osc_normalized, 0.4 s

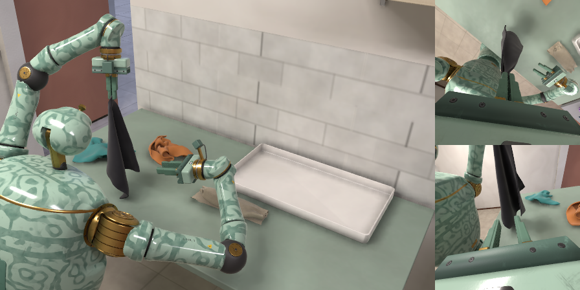R 489 -113 164, -26 95 -18, 96 27 0, 30. L 472 76 379, -18 -11 -98, 50 -87 1, 3. Base. Camera -445 -943 972, 72 48 -50, 56 -83 2

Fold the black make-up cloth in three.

[0.005, -0.001, 0.006, 0.000, 0.002, -0.025, 0.46, -0.002, 0.009, 0.007, -0.097, -0.095, -0.203, 0.94, 0.000, 0.000, 0.000]
